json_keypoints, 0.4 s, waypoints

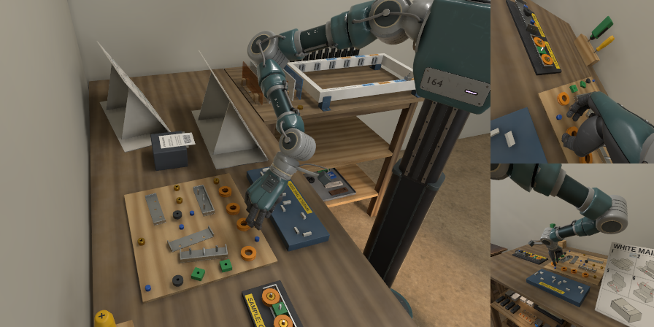R 411 -250 68, -2 -16 -99, 100 0 -2, 31, tips 15 23 124, 24 69 125, 5 70 126, -10 40 65, -21 39 59. Base. Camera 968 119 754, -63 -49 -60, -64 77 4
{"arm": {"points": [413.5, -231.6, 186.0, 385.4, -250.3, 68.1, 436.3, -250.4, 67.0], "thumb": [14.6, 23.3, 123.7], "index": [23.8, 68.6, 125.1], "middle": [5.4, 69.9, 126.0], "ring": [-10.0, 39.5, 65.1], "little": [-21.1, 38.9, 59.3]}, "base": [0.0, 0.0, 0.000]}

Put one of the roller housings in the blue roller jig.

{"arm": {"points": [505.3, -279.6, 188.4, 484.8, -297.8, 68.9, 529.3, -274.5, 68.3], "thumb": [14.7, 24.3, 124.7], "index": [23.7, 68.7, 125.1], "middle": [5.9, 69.0, 125.4], "ring": [-10.0, 40.3, 65.8], "little": [-21.1, 39.1, 59.5]}, "base": [-0.1, 0.0, 0.000]}
